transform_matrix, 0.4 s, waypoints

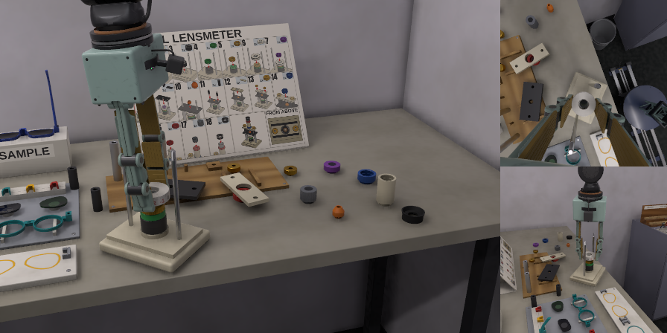R 647 310 112, 5 -7 -100, -82 -57 0, 56. Base. Camera 194 -435 547, 61 67 -42, 74 -67 -1
matrix: 0.571 -0.820 0.052 0.647 -0.817 -0.573 -0.069 0.310 0.087 -0.003 -0.996 0.112; gripper: 0.056
base: 0.000 0.000 0.000

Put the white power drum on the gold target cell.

matrix: 0.571 -0.820 0.053 0.647 -0.817 -0.573 -0.069 0.310 0.087 -0.004 -0.996 0.101; gripper: 0.050
